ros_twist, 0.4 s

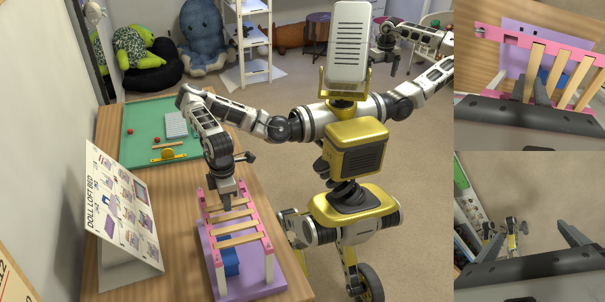R 320 -338 220, 0 0 -100, 0 -100 0, 110. L -165 450 183, 1 0 -100, -100 0 -1, 19. Base. Camera -886 568 913, 79 -15 -60, -24 -97 -8

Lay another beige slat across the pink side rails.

right_twist: {linear: {x: 0.000, y: 0.000, z: 0.000}, angular: {x: 0.00, y: 0.00, z: 0.00}}
right_gripper: {position: 0.110}
left_twist: {linear: {x: -0.002, y: 0.001, z: -0.008}, angular: {x: 0.01, y: 0.02, z: 0.00}}
left_gripper: {position: 0.000}
cmd_vel: {linear: {x: 0.000, y: 0.000}, angular: {z: 0.000}}
